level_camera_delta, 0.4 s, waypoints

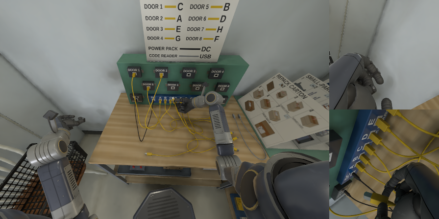R 52 470 483, -97 6 22, 14 94 32, 2, tips 18 34 107, 19 57 109, 7 45 62, -10 43 56, -22 42 51. L -423 426 335, 17 52 83, 97 3 -22, 15, tips 17 -26 107, 17 -68 108, 7 -44 74, -10 -40 66, -21 -39 59. Base. Head -9 48. Camera 648, 0 74 67, 100 0 0

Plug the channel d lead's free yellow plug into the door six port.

R494479549469530518498t502522486i504477484m500499501r500500500l501499501 L500500500500500500501t500500500i500500500m500500500r500500499l500500500 B500500500 E499500
